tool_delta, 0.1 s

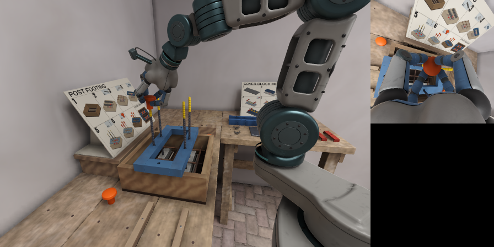R -132 132 584, -52 73 45, 64 -2 76, 40, tips 0 -28 156, 21 0 154, 0 31 157, -23 0 154. Base. Camera 470, -1 37 93, 100 3 0

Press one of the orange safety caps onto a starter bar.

R499500504500498500486t500507496i492500495m500489495r508500495 B500500500
